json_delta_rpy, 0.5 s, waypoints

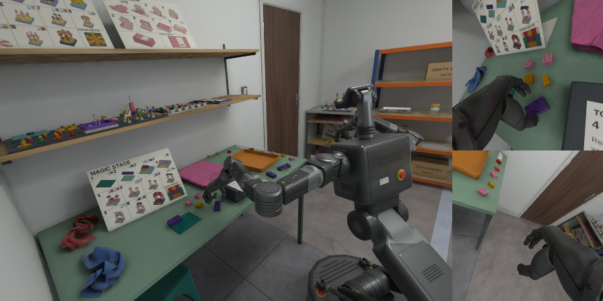R 449 -300 133, 0 0 -100, 100 0 0, 44, tips 15 17 125, 24 76 125, 6 76 125, -10 40 66, -21 39 60. L 362 630 45, 0 0 -100, -42 -91 0, 52, tips 15 -13 124, 24 -81 126, 6 -81 125, -10 -40 66, -21 -39 60. Base. Camera -554 879 648, 88 -32 -34, -37 -92 -9

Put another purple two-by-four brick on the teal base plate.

{"right": {"position": {"x": -0.2, "y": 0.0, "z": 0.1}, "rotation": {"roll": 0.1, "pitch": 0.0, "yaw": 0.0}, "thumb": {"thumb_x": -0.1, "thumb_y": 0.2, "thumb_z": 0.0}, "index": {"index_x": -0.5, "index_y": -0.3, "index_z": 0.0}, "middle": {"middle_x": 0.0, "middle_y": -0.3, "middle_z": 0.0}, "ring": {"ring_x": -0.1, "ring_y": 0.0, "ring_z": 0.0}, "little": {"little_x": 0.4, "little_y": 0.5, "little_z": -0.3}}, "left": {"position": {"x": 0.7, "y": -1.9, "z": -19.8}, "grip": 0.38, "thumb": {"thumb_x": -0.4, "thumb_y": -7.8, "thumb_z": 0.0}, "index": {"index_x": 0.0, "index_y": 9.2, "index_z": 0.0}, "middle": {"middle_x": 0.0, "middle_y": 9.3, "middle_z": 0.0}, "ring": {"ring_x": -0.1, "ring_y": 0.2, "ring_z": 0.4}, "little": {"little_x": 0.2, "little_y": 0.0, "little_z": 0.1}}, "base": {"forward": 0.0, "left": -0.2, "turn_left": 0.0}}
